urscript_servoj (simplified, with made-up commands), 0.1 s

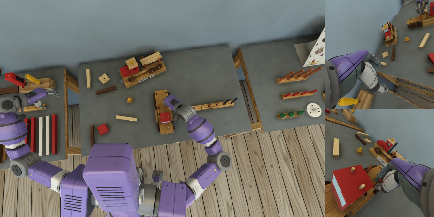R joints 82 47 -54 106 69 -61 2, 547 -113 104, 8 8 -99, 68 73 11, 4, tips 15 38 124, 24 57 126, 5 57 125, -10 43 56. L joints 51 78 9 80 95 -91 -35, 443 520 237, 0 0 -100, -88 48 0, 67, tips 15 -6 125, 24 -88 126, 6 -88 125, -10 -40 66. Torso joints 426. Base. Camera 253 -126 1181, 24 4 -97, 15 -99 0
right: servoj([1.4336, 0.8285, -0.9439, 1.8422, 1.2005, -1.0637, 0.0291])
right: rq_move(245)
right: set_thumb([0.015, 0.038, 0.124])
right: set_index([0.024, 0.057, 0.126])
right: set_middle([0.005, 0.057, 0.125])
right: set_ring([-0.010, 0.043, 0.056])
left: servoj([0.8857, 1.3592, 0.1499, 1.3996, 1.6536, -1.5806, -0.6143])
left: rq_move(76)
left: set_thumb([0.015, -0.006, 0.125])
left: set_index([0.024, -0.088, 0.126])
left: set_middle([0.006, -0.088, 0.125])
left: set_ring([-0.010, -0.040, 0.066])
set_torso([0.426])
set_base([0.000, 0.000, 0.0000])

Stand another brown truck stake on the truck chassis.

right: servoj([1.4588, 0.8310, -0.9331, 1.8540, 1.2184, -1.0942, 0.0402])
right: rq_move(234)
right: set_thumb([0.015, 0.037, 0.124])
right: set_index([0.024, 0.060, 0.126])
right: set_middle([0.005, 0.060, 0.125])
left: servoj([0.8826, 1.3594, 0.1535, 1.4003, 1.6537, -1.5809, -0.6143])
left: rq_move(75)
left: set_middle([0.006, -0.087, 0.125])
left: set_ring([-0.010, -0.040, 0.065])
set_base([0.000, 0.000, -0.0001])
